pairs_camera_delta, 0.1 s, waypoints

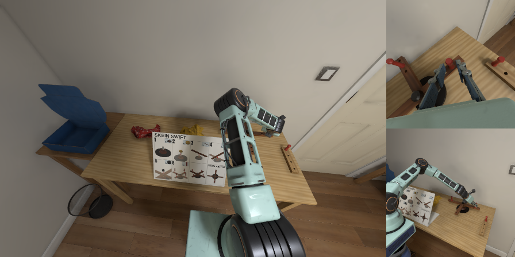R 522 22 898, 39 13 91, 81 41 -41, 34. Base. Camera 780, 0 -69 -73

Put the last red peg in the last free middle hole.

position x=-2 y=-5 z=-14 rotation rx=-0.2 ry=-0.1 rz=+0.0 | base forward=+0 left=+0 turn_left=+0.0
